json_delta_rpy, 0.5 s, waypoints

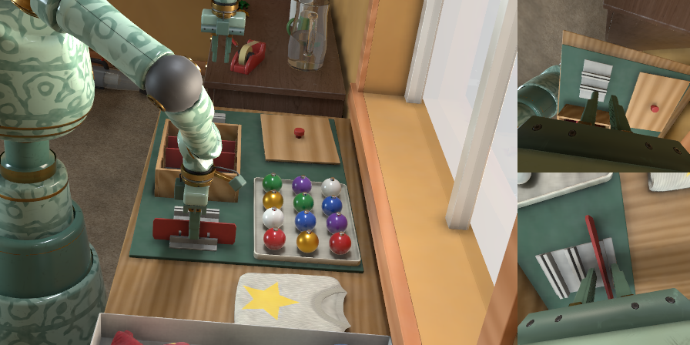R 321 -304 807, 0 0 -100, -29 -96 0, 28. L 508 240 957, 0 0 -100, 96 -29 0, 20. Base. Camera -31 -1631 1768, 29 81 -51, 95 -29 9

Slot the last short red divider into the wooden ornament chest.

{"right": {"position": {"x": -0.8, "y": -0.1, "z": -3.5}, "rotation": {"roll": 0.0, "pitch": -0.1, "yaw": 0.0}, "grip": 0.00}, "left": {"position": {"x": -0.1, "y": 0.1, "z": 0.0}}, "base": {"forward": 0.0, "left": 0.1, "turn_left": 0.0}}
